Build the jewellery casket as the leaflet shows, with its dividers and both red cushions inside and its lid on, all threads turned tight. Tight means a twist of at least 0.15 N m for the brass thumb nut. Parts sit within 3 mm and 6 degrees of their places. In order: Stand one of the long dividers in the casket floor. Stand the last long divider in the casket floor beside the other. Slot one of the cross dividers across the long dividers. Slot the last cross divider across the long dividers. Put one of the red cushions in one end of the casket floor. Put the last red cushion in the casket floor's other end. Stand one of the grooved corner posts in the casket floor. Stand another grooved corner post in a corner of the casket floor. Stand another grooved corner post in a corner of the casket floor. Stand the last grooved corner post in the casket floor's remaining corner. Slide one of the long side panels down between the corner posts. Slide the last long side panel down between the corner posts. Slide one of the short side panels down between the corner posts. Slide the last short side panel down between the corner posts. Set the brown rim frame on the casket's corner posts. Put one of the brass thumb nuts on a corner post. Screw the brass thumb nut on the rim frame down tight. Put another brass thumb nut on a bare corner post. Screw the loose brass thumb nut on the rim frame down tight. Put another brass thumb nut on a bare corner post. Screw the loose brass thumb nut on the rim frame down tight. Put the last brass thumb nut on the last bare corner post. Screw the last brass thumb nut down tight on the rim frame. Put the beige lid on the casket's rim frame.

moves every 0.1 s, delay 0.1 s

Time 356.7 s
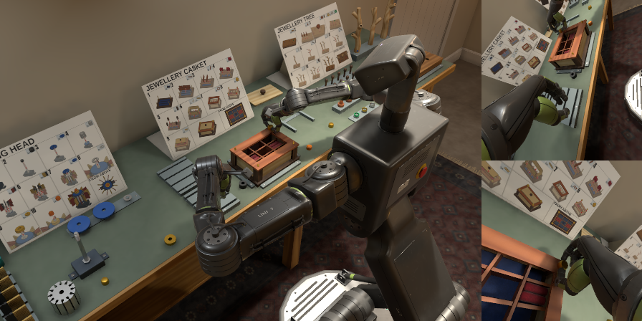C542 R522765584495600503451495587008t516531607i518562609m506545563r490543556l478542551e610722587 L480754491500600500486500401013t515467624i523439625m506439626r491460566l479461559e483699394

R503501500499513501500
R503501500499513501500
R503501500500514501500
R503501500500514500500
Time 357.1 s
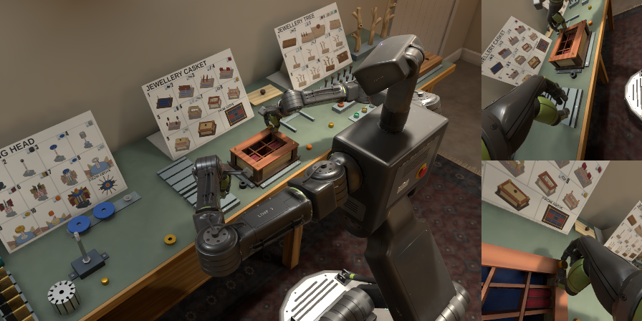C542 R522765584495600503466495594008t515531607i518562609m506545563r490543556l478542551e606724585 L480754491500600500486500401013t515467624i523439625m506439626r491460566l479461559e483699394

R503501500499510500500
R502500500500495500500
hold
hold
